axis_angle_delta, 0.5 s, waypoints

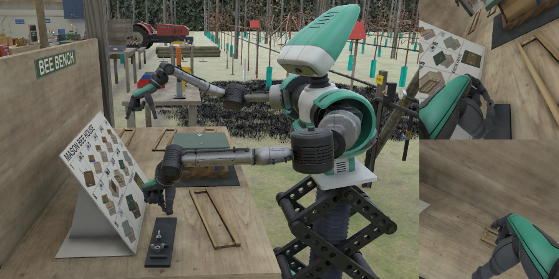R 709 -222 173, 0 25 -97, 100 -1 0, 69, tips 15 -11 123, 15 102 125, 6 43 75, -10 40 66, -21 39 60. L 583 310 27, 1 -1 -100, -44 90 -1, 6, tips 17 -31 107, 18 -61 108, 6 -44 65, -10 -41 58, -21 -40 53. Base. Camera 500 1271 547, -4 -95 -30, -100 5 0

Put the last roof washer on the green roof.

right position: 0.0 0.0 0.0; gripper: 6.8; thumb: 0.0 0.0 0.0; index: 0.0 0.2 0.0; middle: 0.0 0.0 0.0; ring: 0.0 0.0 0.0; little: 0.0 0.0 0.0
left position: -3.5 -10.6 5.2; rotation: -0.01 0.02 -1.00 14.8; gripper: 0.3; thumb: 0.0 -0.1 -0.1; index: 0.1 0.3 -0.2; middle: 0.0 0.0 0.1; ring: 0.0 -0.1 0.2; little: 0.0 -0.1 0.0
